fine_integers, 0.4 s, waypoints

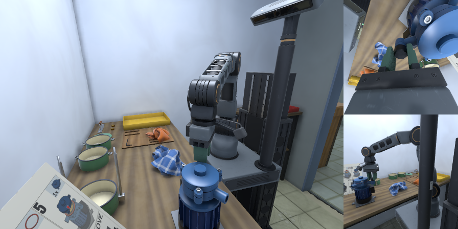R 331 299 187, 0 -1 -100, 62 79 -1, 29. Base. Camera 510 679 445, -21 -93 -30, -97 23 -2
33074,29911,18748,10216,29694,-102,2926,0,0,0

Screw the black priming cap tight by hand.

33145,29853,18739,13158,28521,-113,43,-6,2,-4
